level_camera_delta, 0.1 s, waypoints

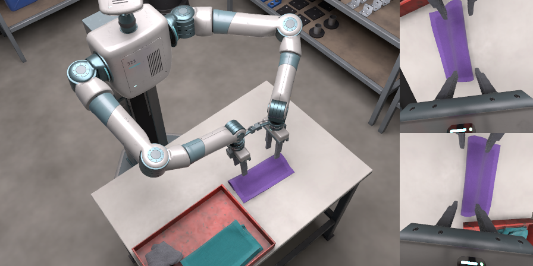R 84 1603 928, 11 99 -5, 48 -10 -87, 54. L 229 1603 1008, -1 99 -12, -49 10 87, 54. Base. Camera 1690, -5 82 57, 100 6 0

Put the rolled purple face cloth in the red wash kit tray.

R500540495500501499500 L498540499499501500500 B500501500
